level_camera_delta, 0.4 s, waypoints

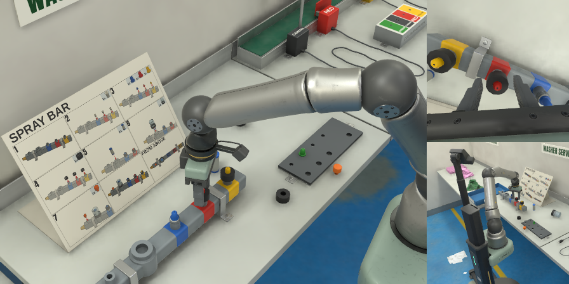R -24 947 894, 0 100 0, -22 0 -98, 49. Base. Camera 1047, 0 67 75, 100 0 0

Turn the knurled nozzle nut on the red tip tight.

R500500500500439500500 B500500500
